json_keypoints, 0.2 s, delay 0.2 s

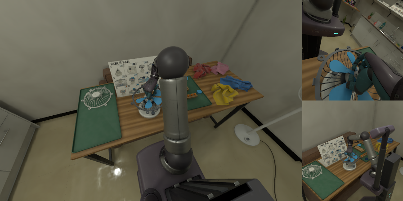R 441 -7 162, -14 2 -99, -59 80 10, 9, tips 19 29 106, 19 61 108, 7 45 63, -10 43 56, -22 42 51. Base. Camera 14 131 707, 59 -18 -79, -30 -95 0
{"arm": {"points": [458.7, -8.9, 280.7, 449.9, -18.6, 160.6, 432.8, 4.8, 163.5], "thumb": [18.7, 29.0, 105.9], "index": [19.1, 61.0, 108.2], "middle": [6.7, 45.2, 63.0], "ring": [-9.8, 43.1, 55.9], "little": [-21.8, 41.8, 50.7]}, "base": [0.0, 0.0, 0.000]}

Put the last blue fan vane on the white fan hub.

{"arm": {"points": [445.4, -6.6, 296.0, 452.8, -18.2, 175.9, 436.2, 4.1, 176.0], "thumb": [17.7, 30.8, 106.0], "index": [18.1, 63.0, 107.2], "middle": [6.7, 43.0, 70.6], "ring": [-9.8, 41.8, 61.3], "little": [-20.9, 39.6, 55.9]}, "base": [0.0, -0.1, 0.000]}
